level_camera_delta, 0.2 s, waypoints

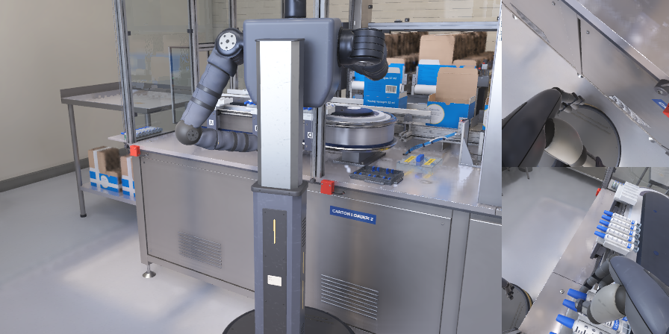R 220 318 2136, -4 92 -39, -80 21 56, 0, tips 15 36 124, 16 58 125, 7 44 65, -9 41 57, -21 40 52. L 133 651 1861, 61 72 -32, 37 -62 -69, 96, tips 15 12 123, 21 -106 124, 4 -106 125, -13 -107 122, -28 -104 102. Base. Camera 1416, 0 28 96, 100 2 0

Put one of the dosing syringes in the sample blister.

R544481472500500500499t502512496i502490496m500500498r499501499l500500500 L501500500500500500500 B500500500
